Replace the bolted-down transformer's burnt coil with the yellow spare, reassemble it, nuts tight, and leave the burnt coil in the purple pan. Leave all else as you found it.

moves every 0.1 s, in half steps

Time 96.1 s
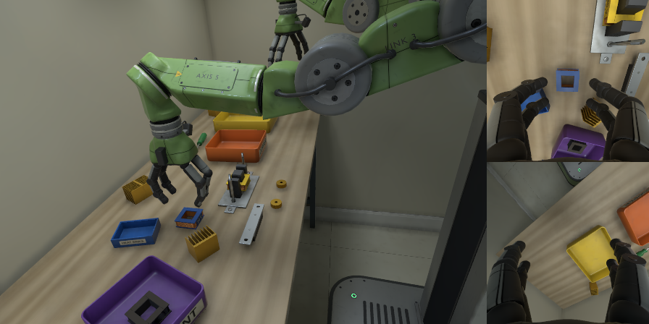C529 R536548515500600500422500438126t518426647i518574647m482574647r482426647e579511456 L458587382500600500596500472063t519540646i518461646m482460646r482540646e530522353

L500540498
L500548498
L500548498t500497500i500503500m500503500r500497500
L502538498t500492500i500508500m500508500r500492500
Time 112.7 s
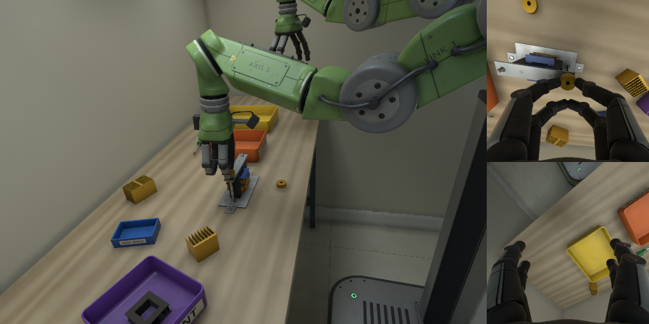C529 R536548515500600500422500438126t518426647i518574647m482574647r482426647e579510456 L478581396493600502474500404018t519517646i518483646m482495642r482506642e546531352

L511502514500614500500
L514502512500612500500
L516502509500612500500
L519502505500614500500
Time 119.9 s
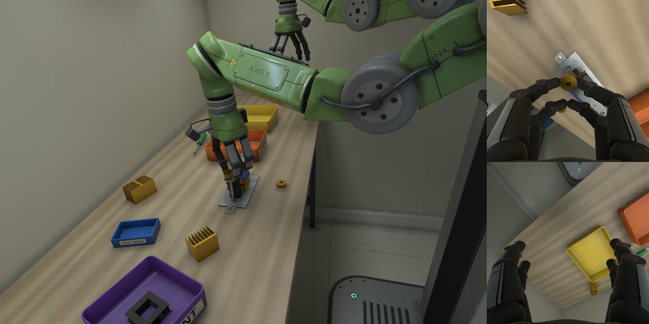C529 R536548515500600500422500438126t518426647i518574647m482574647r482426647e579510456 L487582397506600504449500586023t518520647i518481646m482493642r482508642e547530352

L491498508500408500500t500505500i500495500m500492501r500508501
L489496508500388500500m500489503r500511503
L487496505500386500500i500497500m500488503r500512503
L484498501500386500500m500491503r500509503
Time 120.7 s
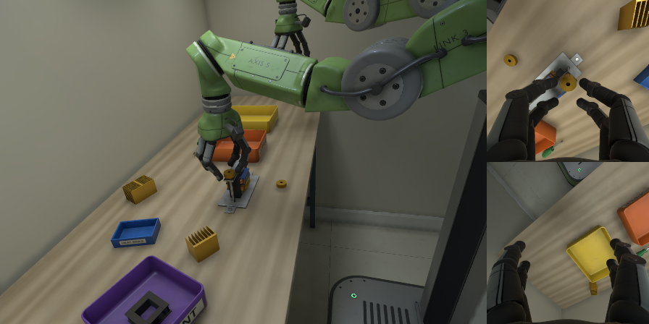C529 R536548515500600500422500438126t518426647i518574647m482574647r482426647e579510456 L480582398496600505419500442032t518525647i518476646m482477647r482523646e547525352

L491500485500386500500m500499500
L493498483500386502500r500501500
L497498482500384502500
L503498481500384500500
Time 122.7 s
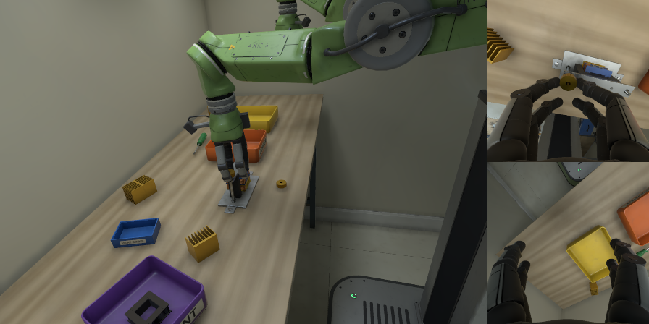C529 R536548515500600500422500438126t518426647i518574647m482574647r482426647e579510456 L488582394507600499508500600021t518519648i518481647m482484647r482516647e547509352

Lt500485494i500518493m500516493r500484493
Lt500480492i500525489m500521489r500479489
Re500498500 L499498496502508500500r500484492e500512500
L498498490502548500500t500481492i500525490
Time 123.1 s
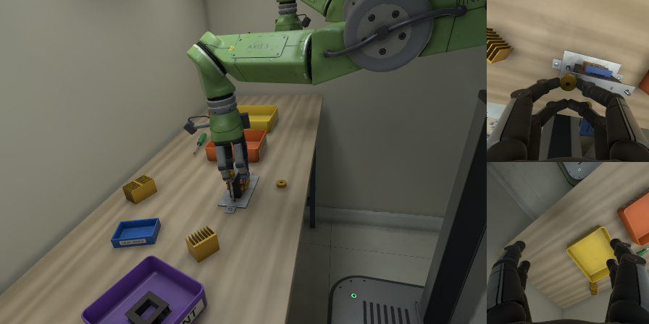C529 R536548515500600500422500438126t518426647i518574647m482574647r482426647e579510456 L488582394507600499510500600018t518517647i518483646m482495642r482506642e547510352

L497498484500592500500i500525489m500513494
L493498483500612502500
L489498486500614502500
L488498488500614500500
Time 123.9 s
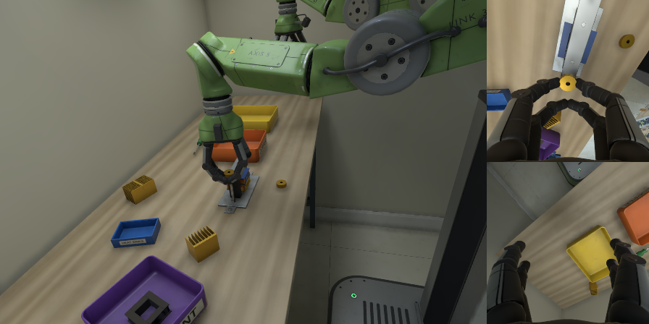C529 R536548515500600500422500438126t518426647i518574647m482574647r482426647e579510456 L482582390499600493599500484018t518517647i518483646m482495643r482506642e547517351

L487498507500616502500
L489498508500614502500
L492498512500614500500
L494498513500616500500
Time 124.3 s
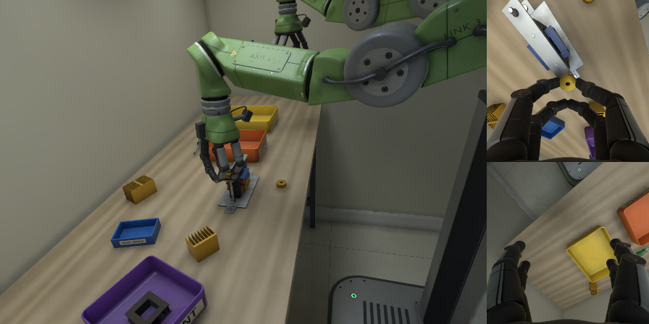C529 R536548515500600500422500438126t518426647i518574647m482574647r482426647e579510456 L479582392494600496551500414018t518516647i518482646m482495643r482506642e547521351

L499498514500616500500
L503498516500614500500
L507498515500614500500
L511498514500614500500
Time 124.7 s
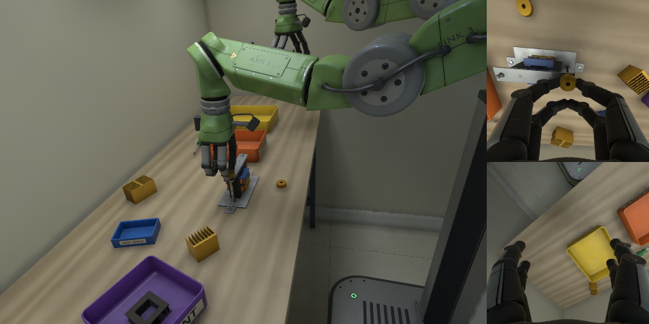C529 R536548515500600500422500438126t518426647i518574647m482574647r482426647e579510456 L479582396493600502467500406018t518517647i518483646m482495643r482506642e547524352

L512498512500614500500
L516498509500616498500
L517498505500616500500
L519498503500614500500
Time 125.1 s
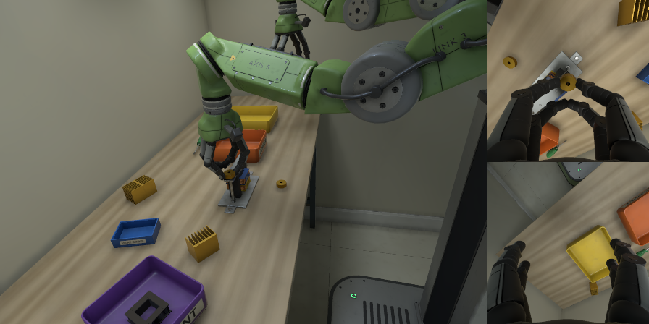C529 R536548515500600500422500438126t518426647i518574647m482574647r482426647e579510456 L481582399497600507406500465018t518517647i518483646m482495643r482506642e547527352

L520498498500614500500
L519498494500614500500
L519498490498614500500t501485494i500519492m500510495r500490495
L516498487498614500500t500495499i500507498m500503499r500497499
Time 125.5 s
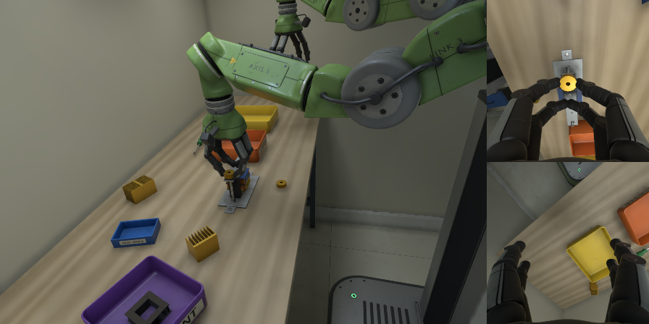C529 R536548515500600500422500438126t518426647i518574647m482574647r482426647e579510456 L485582399503600507408500539018t518517647i518483646m482495643r482506642e547529352

L514498485500606500500t500501500i500499500m500499500r500501500
L508498488500566500500t499501500m500499500r500501500
L503500495500516500500t500501499i500498500m500498500r500502500
L496498503500456500500t500501499i500497500m500498500r500502500
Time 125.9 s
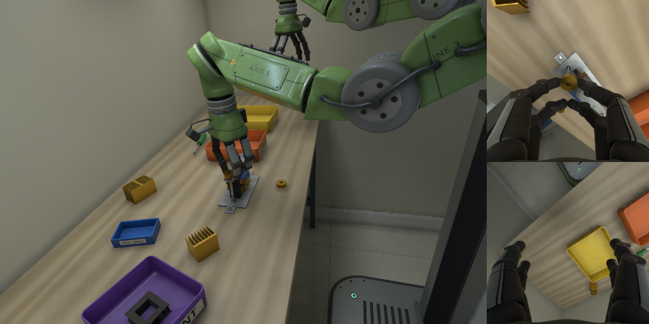C529 R536548515500600500422500438126t518426647i518574647m482574647r482426647e579510456 L487582397506600504447500585023t518520647i518481646m482493643r482508643e547530352

L491496508500408500500t500504499i500494500m500492501r500508501
L489496508500388500500t500506499m500488502r500512502
L487498507500384500500t500504500i500497500m500487503r500512503
L484498501500384500500t500501500r500509502
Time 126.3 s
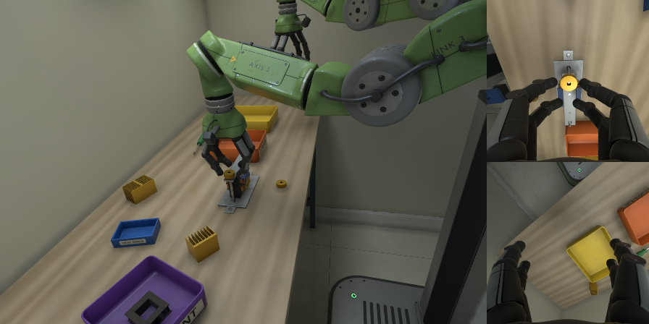C529 R536548515500600500422500438126t518426647i518574647m482574647r482426647e579510456 L484582399502600506403500523033t518525646i518476647m482482645r482518645e547527352

L483498497502386500500m500494501
L485498495502386500500m500497501r500503501
L488498490500386500500
L490498488500384500500
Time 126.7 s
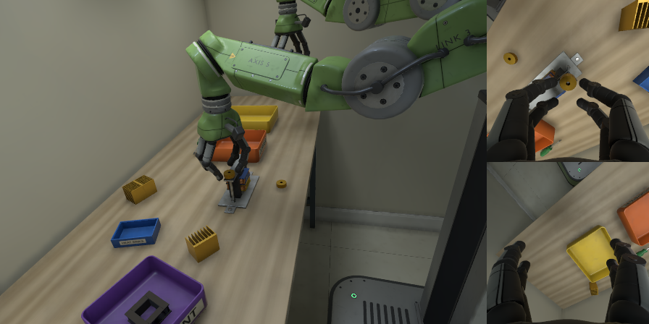C529 R536548515500600500422500438126t518426647i518574647m482574647r482426647e579510456 L480582398496600506420500440033t518525647i518476647m482477647r482523646e547525352

L491500485500384500500
L495500483500386500500
L497498482500386500500
L501498482500386500500
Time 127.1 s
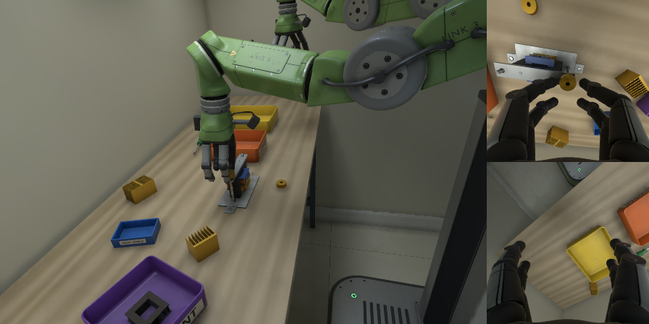C529 R536548515500600500422500438126t518426647i518574647m482574647r482426647e579510456 L479582395493600501484500401033t518525647i518476647m482476647r482523646e547521352

L505498483500386500500
L509498482500384500500
L512498486500384500500
L514500487500386500500
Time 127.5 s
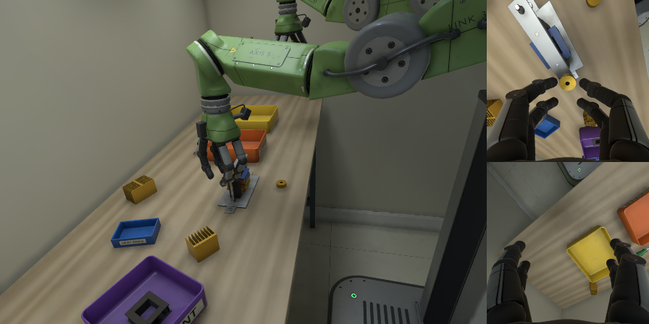C529 R536548515500600500422500438126t518426647i518574647m482574647r482426647e579510456 L480582391495600495566500425033t518525647i518476647m482476647r482524646e547517351

L515500491500386500500
L517498493500384500500
L518498497500384500500
L518500501500386500500
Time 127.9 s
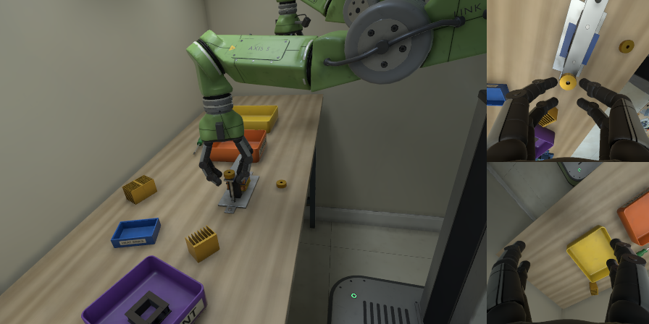C529 R536548515500600500422500438126t518426647i518574647m482574647r482426647e579510456 L484581390501600493599500513033t518525647i518476647m482476647r482524646e547512352

L517500505500386500500
L516500507500384500500
L512502510500384500500t500497500i500503500m500503500r500498500
L508500513500386500500t500492500i500508500m500509500r500492500
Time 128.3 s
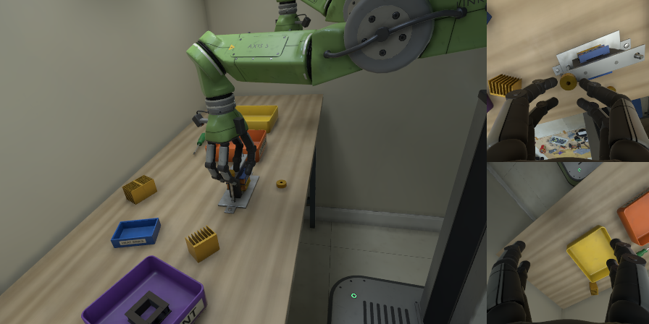C529 R536548515500600500422500438126t518426647i518574647m482574647r482426647e579510456 L487582392506600496553500585032t518524647i518476647m482477647r482523646e547510352

L507500513500394500500t500496500i500503500m500502500r500498500
L503498507500434500500t500495499i500508498m500509498r500491498
L502498502500476500500t500490496i500516494m500516494r500484494
Lt500483493i500524490m500524489r500476490e505546495
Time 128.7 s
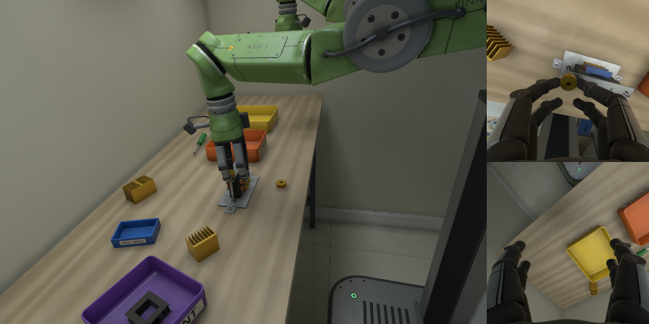C529 R536548515500600500422500438126t518426647i518574647m482574647r482426647e579510456 L488582394508600499505501600020t518519646i518482646m482487645r482514645e547509352

Le505546495
Lt501482493i500524490m500513494r500487494
hold
Re498498500 L502498498502508502500e502514498
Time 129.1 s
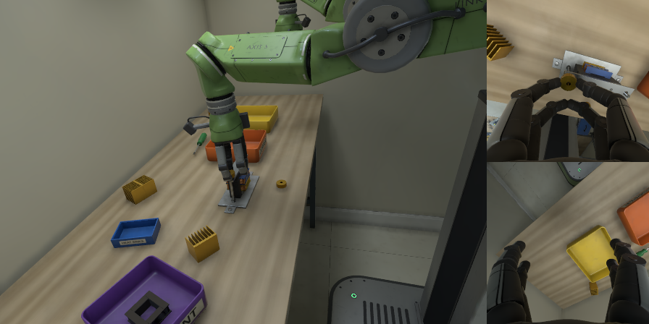C529 R536548515500600500422500438126t518426647i518574647m482574647r482426647e579510456 L488582394508600499505501600018t518517646i518483646m482495642r482506642e547509352

L500498492502548502500t500483493
L497498484500592500500
L493498483498612500500
L489498486500614500500
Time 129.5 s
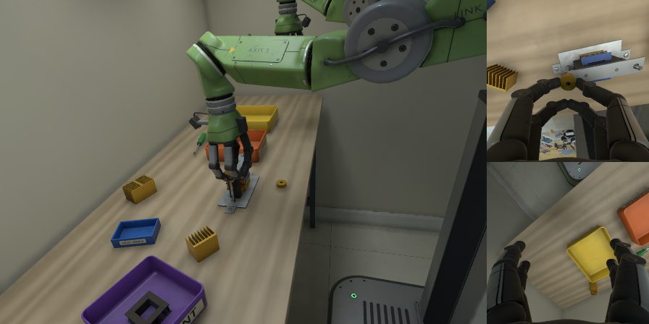C529 R536548515500600500422500438126t518426647i518574647m482574647r482426647e579510456 L487582392506600495559500581018t519517646i518483646m482495642r482506642e547513352

L488498488500614500500
L486498490500616500500
L485500495500616500500
L486500499502616500500
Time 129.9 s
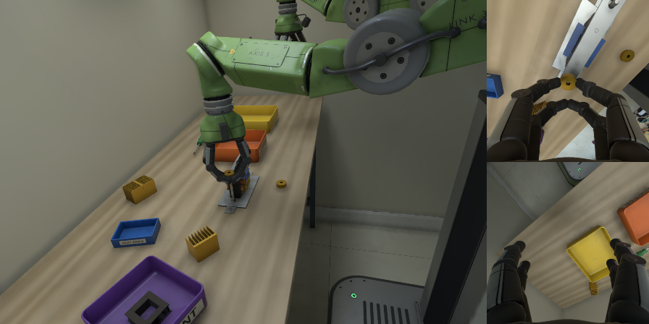C529 R536548515500600500422500438126t518426647i518574647m482574647r482426647e579510456 L484582390502600493598500517018t519517646i518483646m482495642r482506642e547517352

L486498503502616500500
L487498505500614500500
L489498508500614502500
L492498512500616502500
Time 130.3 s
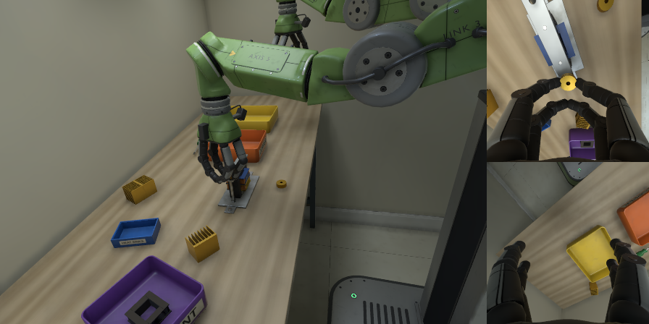C529 R536548515500600500422500438126t518426647i518574647m482574647r482426647e579510456 L480582391495600495569500428018t519517646i518483646m482495642r482506642e547521351

L494498513500616500500
L499498514500616500500i501525488
L503500514500616500500
L505500515500616500500
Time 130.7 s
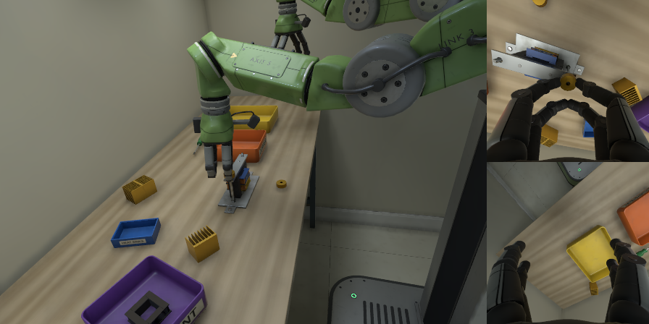C529 R536548515500600500422500438126t518426647i518574647m482574647r482426647e579510456 L478582395493600501489500401018t519517646i518483646m482495642r482506642e547525351

L508498513500616500500
L512498510500614500500i501524489
L516498507500614500500
L517498505498616500500
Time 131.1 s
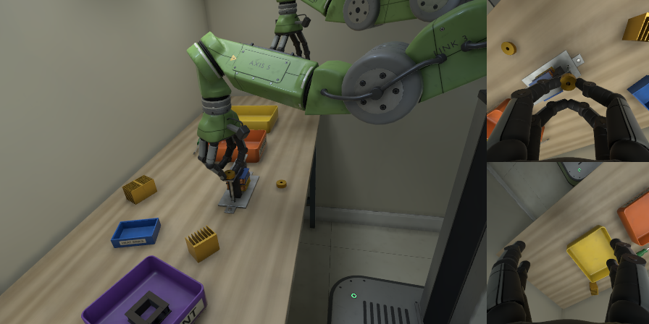C529 R536548515500600500422500438126t518426647i518574647m482574647r482426647e579510456 L480582398495600506423500436018t518517646i518483646m482495642r482506642e547527352

L519500503498616500500i501524489
L520498498500616500500i501525489
L519498494500616500500i501524489
L517498491500614500500t500487495i501518492m500509496r500491496
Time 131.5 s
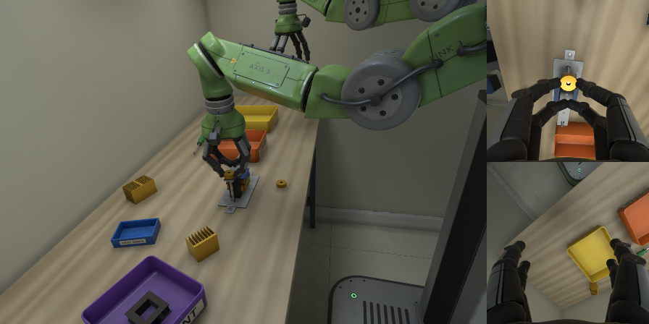C529 R536548515500600500422500438126t518426647i518574647m482574647r482426647e579510456 L484582399502600507404500529018t518517646i518483646m482495642r482506642e547529352

L516498487500614500500t500496499i500507498m500503499r500497499
L512498486500608500500t500501500i500499500m500499500r500501500
L506500491500566500500t500501500m500499500r500501500
L501500496500516500500t500501500i500498500m500498500r500502500
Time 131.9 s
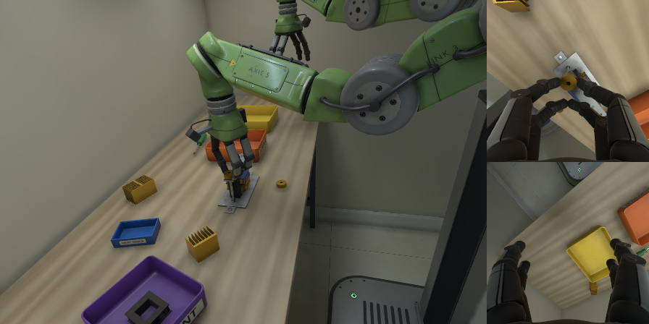C529 R536548515500600500422500438126t518426647i518574647m482574647r482426647e579510456 L487582397506600504447500585022t519519647i518481646m482493643r482508643e547531352

L498498502500458500500t500502500i500498500m500498500r500502500
L493496507500412500500t500505500i500495500m500492501r500508501
L489496508500394500500t500506499m500488502r500511502
L487498505500392500500t500504500m500488503r500512503
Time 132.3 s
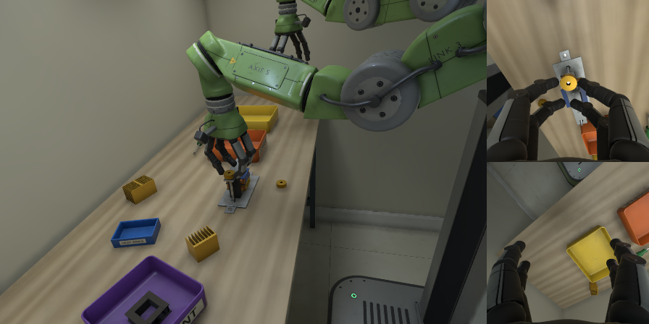C529 R536548515500600500422500438126t518426647i518574647m482574647r482426647e579510456 L485582398503600506412500547030t519524647i518478646m482487644r482514644e547529352

L486498503500392500500t499500500m500491503r500509503
L486498499500392500500t500498500m500494502
L485498497500392500500r500503501
L486498492500392500500m500498500
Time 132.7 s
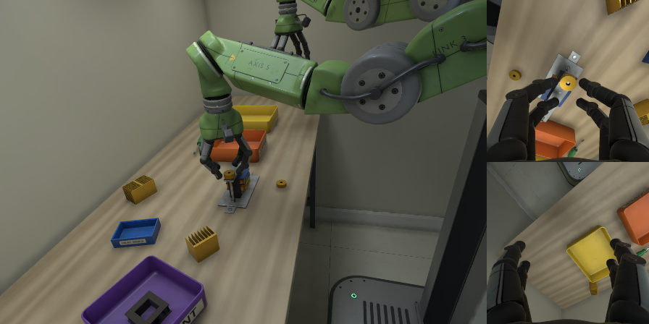C529 R536548515500600500422500438126t518426647i518574647m482574647r482426647e579510456 L481582399498600506406500467032t518524646i518476647m482478646r482522646e547527352

L490498490500392500500
L492498487500392502500m500499500r500501500
L493498485500392502500
L495500483502392500500
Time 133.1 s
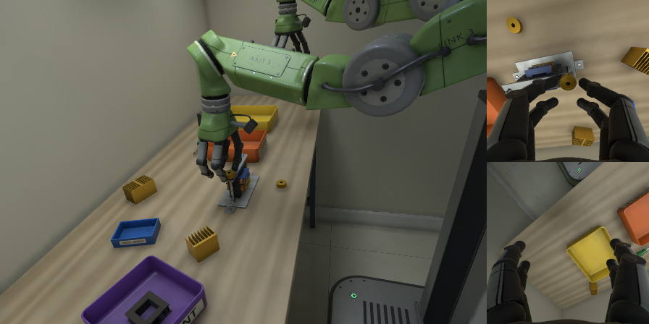C529 R536548515500600500422500438126t518426647i518574647m482574647r482426647e579510456 L479582396493600502460499408031t518524646i518476647m482476646r482524646e547524352

L497500482502392500500
L503500481500392500500
L507500482500392500500
L507500484500392500500
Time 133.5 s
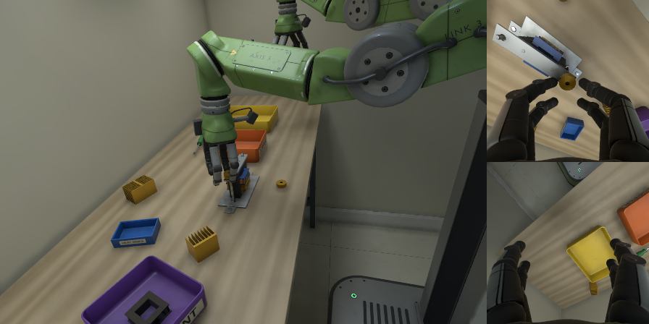C529 R536548515500600500422500438126t518426647i518574647m482574647r482426647e579510456 L479582392494600497540500409031t518524646i518476647m482476646r482524646e547520351

L510500488500392500500
L514500489500392500500t500498500i500503500m500502500r500497500
L517500491500392500500t500492500i500508500m500508500r500492500
L515500493500400500500t500499500i500502500m500502500r500498500
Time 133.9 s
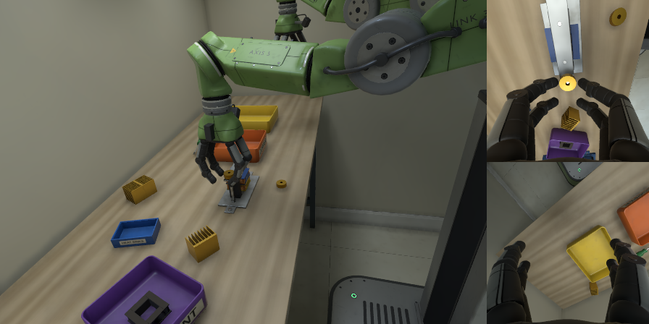C529 R536548515500600500422500438126t518426647i518574647m482574647r482426647e579510456 L482582390498600493595500467026t518521646i518479647m482478646r482521647e547516352

L509498496500438500500t500493498i500510497m500510497r500490497
L504498497t500500501i500501500m500503500r500497500
Lt500501500i500499500m500504500r500496500
L502498498500500500500i500499500r500498501
